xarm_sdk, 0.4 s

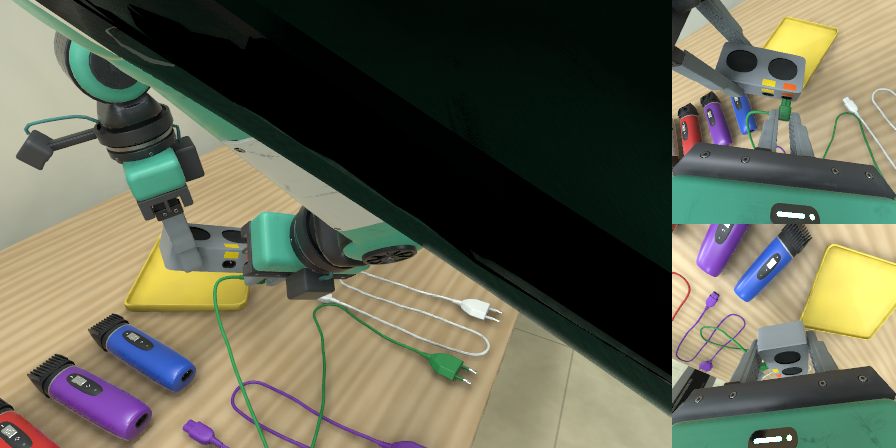R 666 -57 145, -12 -13 -98, 74 -68 1, 56. L 572 -64 125, 67 -26 -69, -62 -70 -34, 15. Camera 347 295 439, 31 -80 -51, -93 -37 1
right.set_servo_cartesian([666.2, -56.7, 144.8, 179.7, 10.2, 47.3])
right.set_gripper_position(430)
left.set_servo_cartesian([572.2, -63.9, 124.7, -153.5, -39.4, -59.0])
left.set_gripper_position(116)

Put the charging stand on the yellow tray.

right.set_servo_cartesian([666.1, -56.8, 145.2, 179.6, 10.3, 47.3])
right.set_gripper_position(352)
left.set_servo_cartesian([574.4, -65.6, 124.3, -153.5, -39.4, -59.0])
left.set_gripper_position(0)
